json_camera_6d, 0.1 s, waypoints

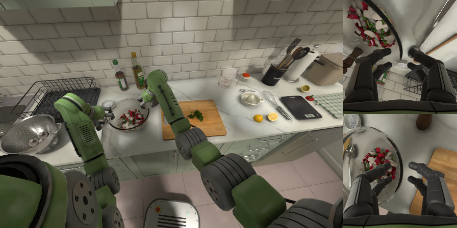R -145 -61 787, -34 36 87, 88 -20 43, 37, tips 18 -26 146, 18 27 146, -18 27 146, -18 -27 146. L -365 21 720, 1 20 98, -89 46 -9, 36, tips 18 26 147, 18 -27 146, -18 -27 146, -18 27 146. Camera 1621, 0 -62 -78
{"right": {"position": [-0.145, -0.061, 0.787], "rotation": [-0.325, -0.910, 0.255, 0.884, -0.197, 0.425], "gripper": 0.037, "thumb": [0.018, -0.026, 0.146], "index": [0.018, 0.027, 0.146], "middle": [-0.018, 0.027, 0.146], "ring": [-0.018, -0.027, 0.146]}, "left": {"position": [-0.365, 0.021, 0.720], "rotation": [0.463, 0.868, -0.181, -0.886, 0.455, -0.086], "gripper": 0.036, "thumb": [0.018, 0.026, 0.147], "index": [0.018, -0.027, 0.146], "middle": [-0.018, -0.027, 0.146], "ring": [-0.018, 0.027, 0.146]}}

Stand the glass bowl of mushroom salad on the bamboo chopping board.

{"right": {"position": [-0.147, -0.055, 0.797], "rotation": [-0.337, -0.910, 0.243, 0.879, -0.211, 0.427], "gripper": 0.032, "thumb": [0.018, -0.023, 0.146], "index": [0.018, 0.023, 0.146], "middle": [-0.018, 0.023, 0.146], "ring": [-0.018, -0.023, 0.146]}, "left": {"position": [-0.365, 0.027, 0.732], "rotation": [0.469, 0.864, -0.182, -0.883, 0.459, -0.094], "gripper": 0.032, "thumb": [0.018, 0.023, 0.147], "index": [0.018, -0.025, 0.146], "middle": [-0.018, -0.025, 0.146], "ring": [-0.018, 0.023, 0.146]}}
